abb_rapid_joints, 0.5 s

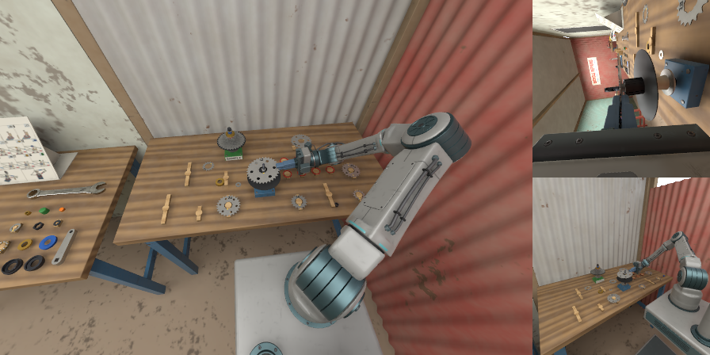R joints 55 60 41 108 -140 -69 128, 492 30 150, -4 99 -13, 1 -13 -99, 1. Torso joints 566. Base. Head -7 52. Camera -1 141 730, 61 -7 -79, -12 -99 0
MoveAbsJ [54.9,60.1,41.1,108.2,-139.9,-68.8,127.7], vmax, fine, tool0;
g_MoveTo 1.5;
Set_torso [566.1];
Set_base [0.0,0.0,0.0];
Set_head [-6.8,52.3];

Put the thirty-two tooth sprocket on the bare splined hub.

MoveAbsJ [55.2,61.2,40.9,107.8,-140.6,-68.7,127.5], vmax, fine, tool0;
g_MoveTo 0.0;
Set_base [-0.1,0.0,0.0];
